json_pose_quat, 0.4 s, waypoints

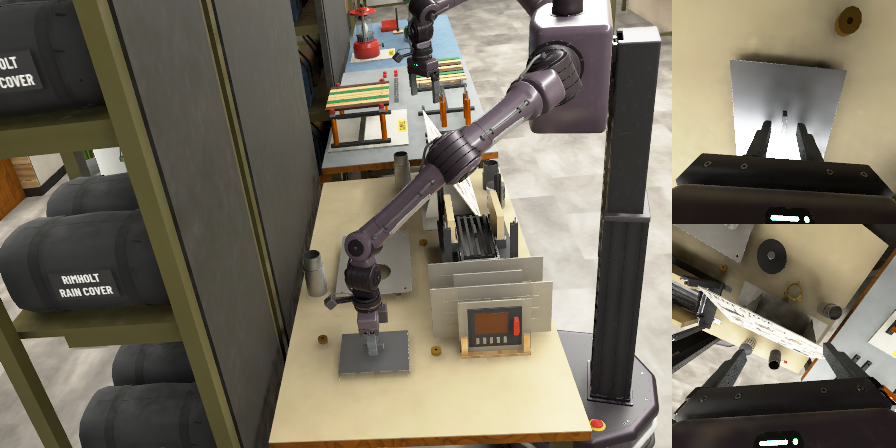R 491 -299 390, 0 0 -100, 74 -67 0, 110. L 467 524 34, 0 0 -100, 26 -97 0, 36. Base. Camera 18 1668 1061, 35 -80 -48, -94 -33 -14
{"right": {"position": [0.491, -0.299, 0.390], "rotation": [0.000, 0.913, 0.408, -0.001], "gripper": 0.110}, "left": {"position": [0.467, 0.524, 0.034], "rotation": [0.001, 0.991, 0.132, -0.001], "gripper": 0.036}, "base": [0.000, 0.000, 0.000]}

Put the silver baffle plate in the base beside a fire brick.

{"left": {"rotation": [0.000, 0.991, 0.132, -0.001], "gripper": 0.002}}
